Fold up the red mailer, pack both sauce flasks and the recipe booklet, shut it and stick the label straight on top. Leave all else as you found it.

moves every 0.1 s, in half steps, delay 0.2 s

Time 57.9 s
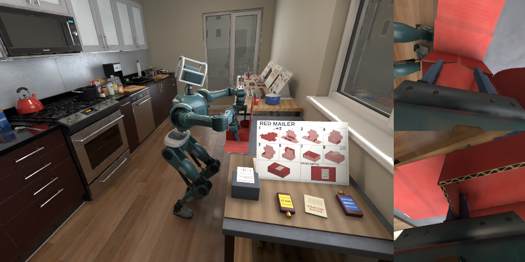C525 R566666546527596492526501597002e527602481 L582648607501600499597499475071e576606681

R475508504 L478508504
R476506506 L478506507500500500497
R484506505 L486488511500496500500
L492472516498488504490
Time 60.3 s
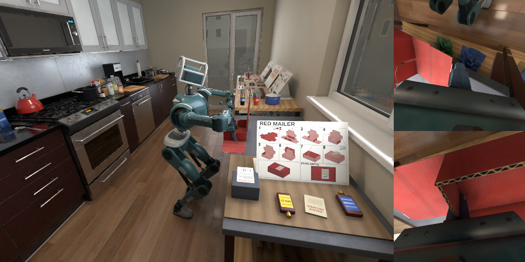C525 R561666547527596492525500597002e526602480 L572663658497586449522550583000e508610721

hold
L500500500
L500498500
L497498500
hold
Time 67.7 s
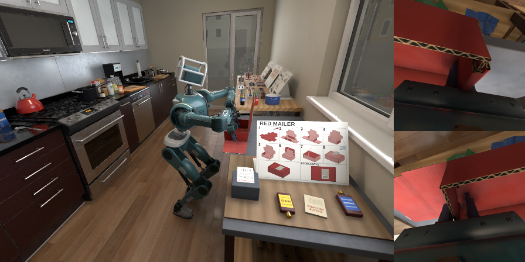C525 R561666547527596493526500597025e526602480 L582664605540591489526500597009e574608684

hold
hold
hold
R503486500 L500514500499500498504
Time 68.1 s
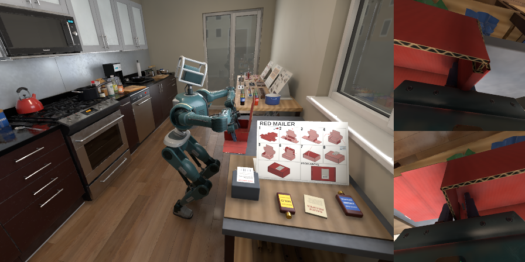C525 R561666547527596493526500597025e526602480 L582664605540591489526500597009e574608684

R500470500 L500504500500500500500
R493444500 L500500500
R483424501
R478420494503502500500 L502498499
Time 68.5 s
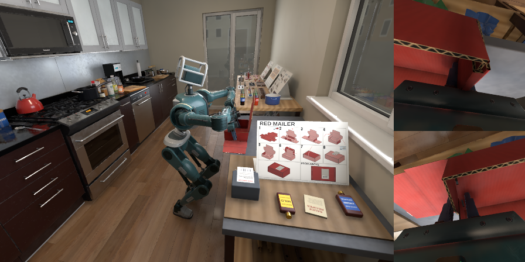C525 R561662547526596493526500597025e526600480 L582665605539591489526500597009e574608684

R472432484507500502494e460466475
R464464457515498503500
R456494433525498506493 L500500500
R451512419529496508494
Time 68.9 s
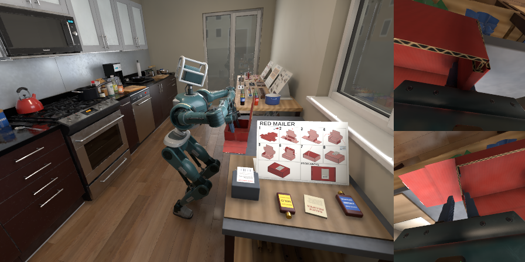C525 R556646545526597497526496597020e520593477 L582664605540591489526500597009e574608684

R449514418530496510500
R450514415532496508496
R450514415532496508500
R451516417529496508497
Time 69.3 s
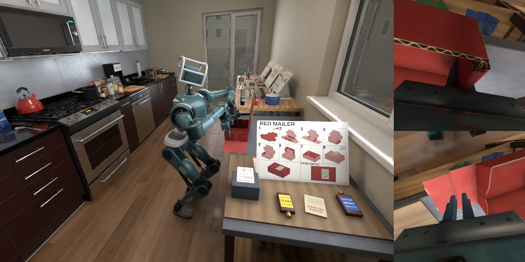C525 R545648529520596519524477594008e493602461 L582664605540591489526500597009e574608684

R455520421526496508500
R464534437522498506500
R474548450517498502500
R486562465513498500500
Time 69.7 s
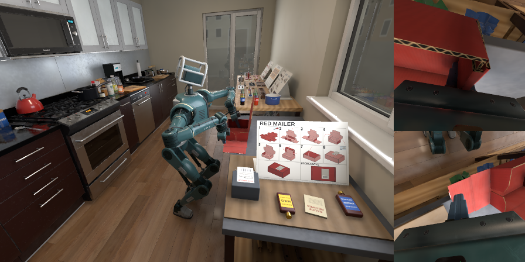C525 R535652512514591540524458587000e463609457 L582664605540591489526500597009e574608684

R492566476507500500500
R496544488503500500500
hold
R500502500
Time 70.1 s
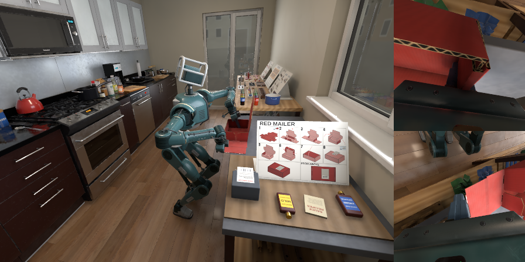C525 R532664506513587548524450583000e453611459 L582664605540591489526500597009e574608684

hold
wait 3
R500498500
hold
hold
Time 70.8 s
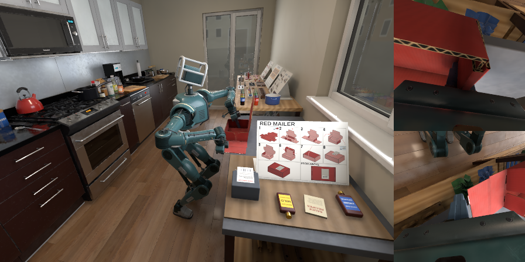C525 R532665506513587548523450584000e453611459 L582664605540591489526500597009e574608684

hold
R503516510
R505530519500498500500
R506542524
R506544521
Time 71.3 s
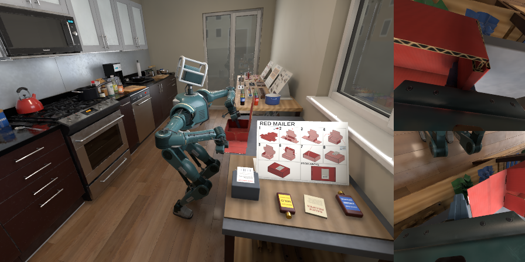C525 R532666506513587548523450584000e453611459 L582664605540591489526500597009e574608684

R506524524
R507498525
R505474519502500499500
R504456512503500498508
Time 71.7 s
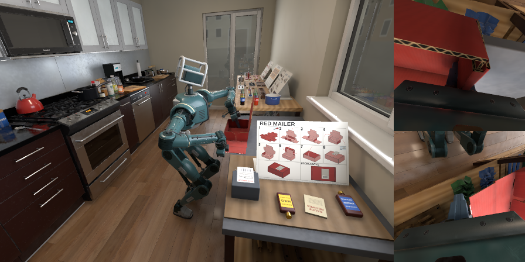C525 R533673511513587548523450584000e457613458 L582664605540591489526500597009e574608684

R505444514509500495500
R506438521515500496520
R510438525519498495500
R511442527524498494521
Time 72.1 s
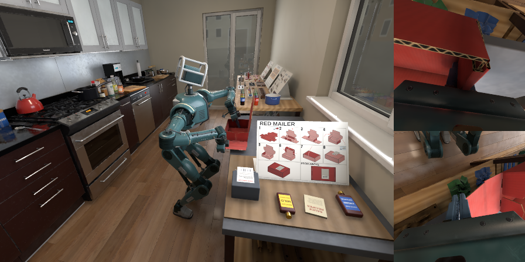C525 R534665514514585550522448582005e457612458 L583664606540591490525500597009e574608685

R513456523521500494500
R516468521516500495521
R526474520512502493500
R533476520510506493522
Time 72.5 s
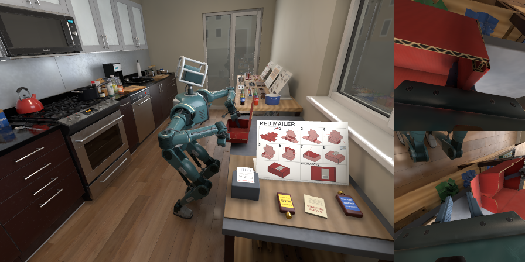C525 R536654519517577562520436574035e457611458 L582664606540591490525500597009e574608684

R537482525508506494500
R540486529507506492519e532492496 Le498500501
R545492539505508491500e539492495
R547496545505508491500e546496495
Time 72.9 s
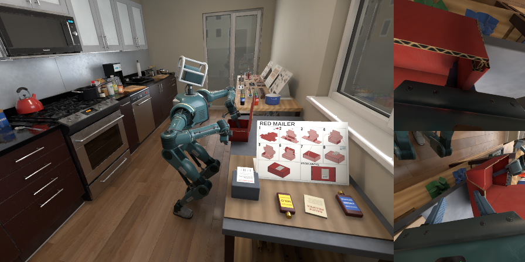C525 R542649524522571567519430569065e462612458 L582664606540591490525500597009e574608684

R547498552504508492500e556502497
R547496557501508492495e563496500 Le499494498
R542496561494510492500
R538498559488510494489
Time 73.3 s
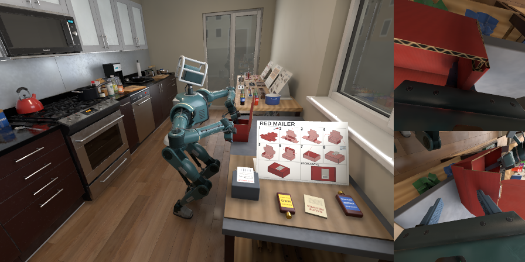C525 R552648533530567568518426565077e472611457 L582664606539591490525500597009e574608684

R530502552479510496500
R523508543469510499495
R518510534463510498500
R514514522462510499497
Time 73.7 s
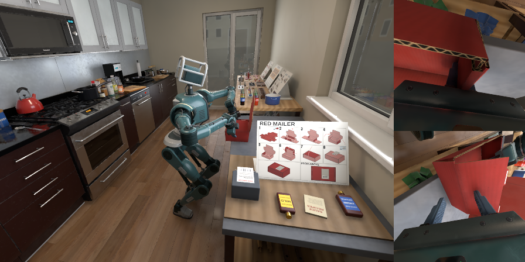C525 R560647545537571560519431570064e487607459 L582664606539591490524500597009e574607684

R510516513462508499500
R509516508461506502497
R508516504461504502500
R508514501461504502500e563458550
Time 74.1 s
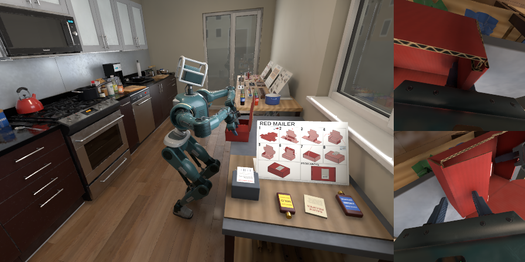C525 R563650550541584536523452585056e504600465 L582664606540591490525500597009e574607684

R506516498460504501500e559456553
R508518497460504501497
R509528495464502500500
R512538493470502500492
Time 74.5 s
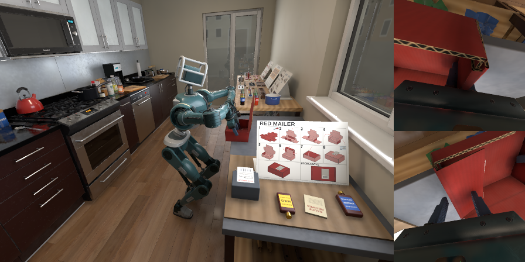C525 R565652550541591510526478594053e517591475 L582664606540591490525500597009e574607684

R513544490481502502500
R510540487491500502489
R505526486
R500510487498500501485
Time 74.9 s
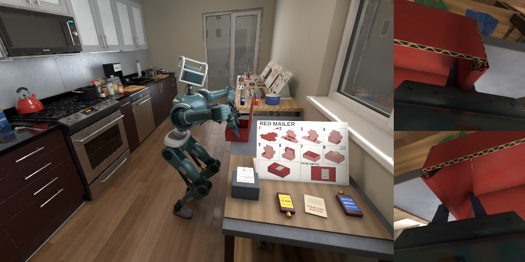C525 R567659549541591490527499596043e527589485 L582664605539591490525500597009e574607684

R499500488
R497496487498500501490
R497496487497502500490
R497496490497502500490
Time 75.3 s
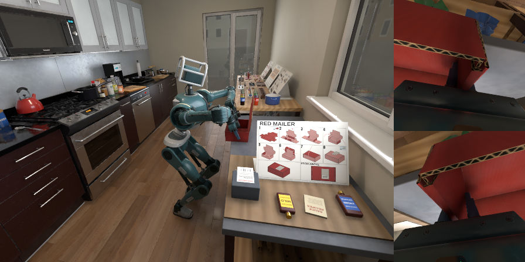C525 R568662547541591490526499596024e526591483 L582664605539591489525501597009e574607684

R498496491496502501491
R500496493497500502492
R500496497498500501494
R502494499500502500495
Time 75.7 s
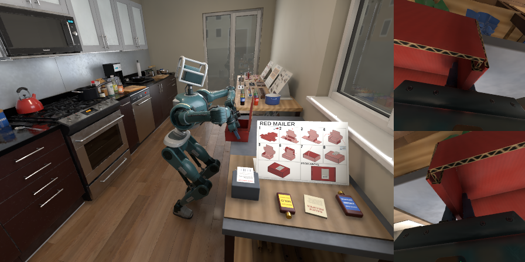C525 R567661545541591489527499596013e525591482 L582664605540591489525501597009e574607684

R502494499500502500495
R502496499500500500495
hold
hold
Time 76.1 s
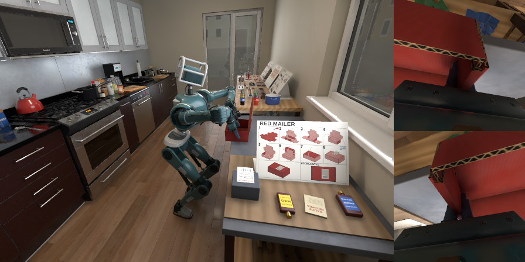C525 R567661545541591488527501596009e525591482 L582664605539591489525501597009e574607684

R499506498503502500507 L500502503502502499507
R499514498
R500520497
R500526497 L501502502
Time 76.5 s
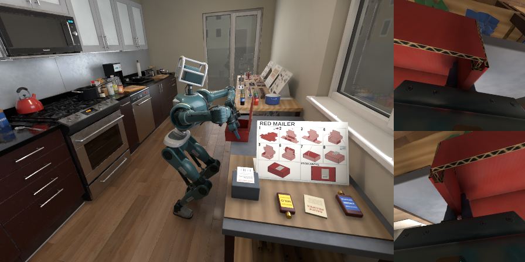C525 R567662545541591488526500596009e526591482 L582664605539591490525500597010e574607684

R500532497 L503506500
R499536498 L501512502
R499534498e507512502 L501518502
R499534498 L501522502
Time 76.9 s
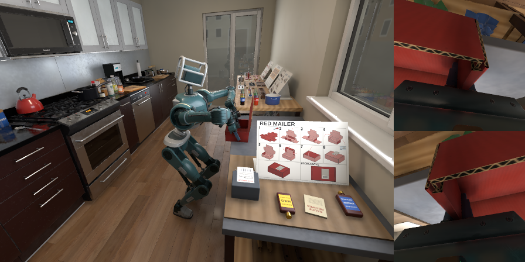C525 R567664545541591489526500597010e526593482 L582664605539592490525500597010e574607684

R500532497
hold
hold
hold
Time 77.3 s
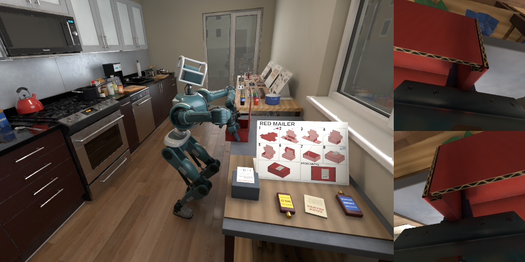C525 R567666545540591489527500596010e527593483 L582664605539591490525500597010e574607684

R502514499499500498504 L501512502500500500504
R507502502500500500500 L506502501
R530498510500498500500 L526498510500498500500
R557498519500496497500 L547498519500496500500
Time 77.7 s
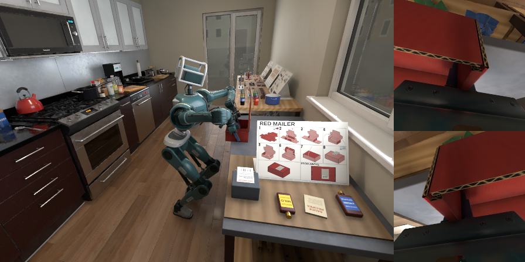C525 R567666545539591489526501596009e527593483 L582664605539592490525500597010e574607684

R567498522500494497500 L555498523502494499500
R567498522502494499500 L555500523502494499500
R567498522500494500500e526500533 L555500523500494500500
R564498521500496497510 L553500523500494500510
